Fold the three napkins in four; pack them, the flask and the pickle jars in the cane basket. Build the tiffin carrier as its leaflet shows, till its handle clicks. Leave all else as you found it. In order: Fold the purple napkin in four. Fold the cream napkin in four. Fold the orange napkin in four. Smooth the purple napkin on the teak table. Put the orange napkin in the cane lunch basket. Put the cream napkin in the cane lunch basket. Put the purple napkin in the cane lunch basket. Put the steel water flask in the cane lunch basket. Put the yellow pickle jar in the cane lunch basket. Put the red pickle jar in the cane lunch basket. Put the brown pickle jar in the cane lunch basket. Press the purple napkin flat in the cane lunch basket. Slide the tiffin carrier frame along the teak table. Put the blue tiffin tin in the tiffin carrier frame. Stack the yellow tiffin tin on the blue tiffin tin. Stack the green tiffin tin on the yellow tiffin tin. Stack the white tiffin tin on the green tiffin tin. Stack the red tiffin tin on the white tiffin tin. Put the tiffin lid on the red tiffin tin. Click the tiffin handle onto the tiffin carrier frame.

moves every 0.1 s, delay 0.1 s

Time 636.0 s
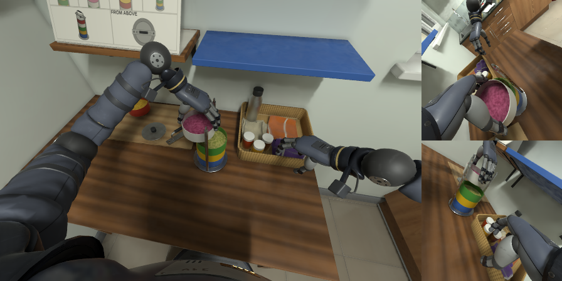C552 R563610315486597520446476581059t515510625i524584626m507584626r490540566l479539560e639557231 L492597342494600504402494520096t516510623i521390620m504389625r488393622l472397603e415585310 E508552

L515500497
L514500497
L513501497
L510503497
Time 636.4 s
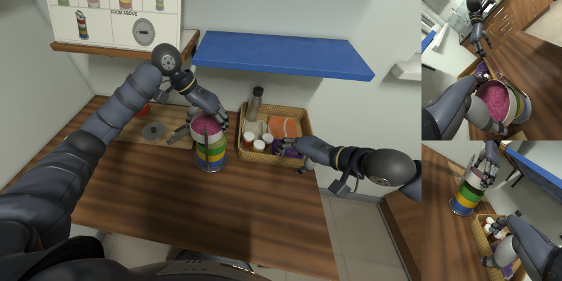C552 R563610315486597520446476581059t515510625i524584626m507584626r490540566l479539560e639557231 L498597341494600504402494520096t516510623i521390620m504389625r488393622l472397603e420586311 E508552

L506504498
L503503499
hold
hold
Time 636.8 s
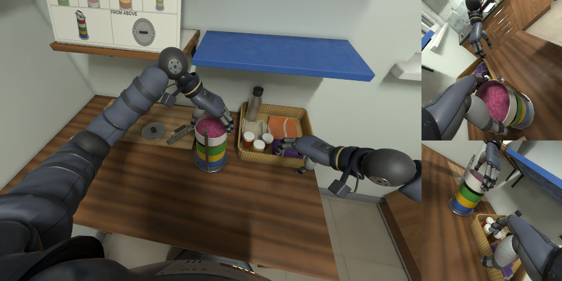C552 R563610315486597520446476581059t515510625i524584626m507584626r490540566l479539560e639557231 L501599340495600504402494520096t516510623i521390620m504389625r488393622l472397603e421587311 E508552

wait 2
L499500500
L499501500
L500502500
L500502500
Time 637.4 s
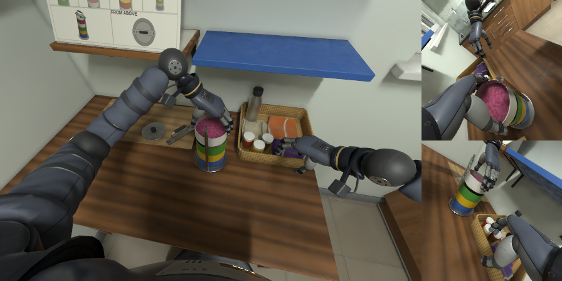C552 R563610315486597520446476581059t515510625i524584626m507584626r490540566l479539560e639557231 L500600340495600504402494520096t516510623i521390620m504389625r488393622l472397603e421587311 E508552

L500501500
L500501500
L500502500
L500502499
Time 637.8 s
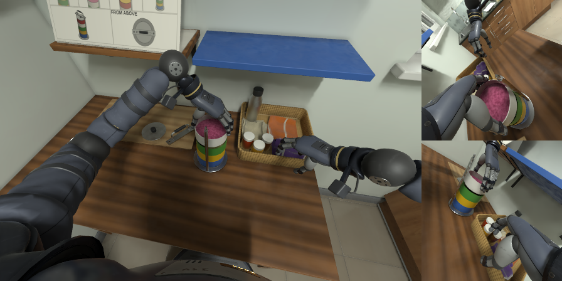C552 R563610315486597520446476581059t515510625i524584626m507584626r490540566l479539560e639557231 L500601340495600504402494520096t516510623i521390620m504389625r488393622l472397603e421588311 E508552

L500502499
L500502500t495473501m503524502r501510502
L500502500
L500502500
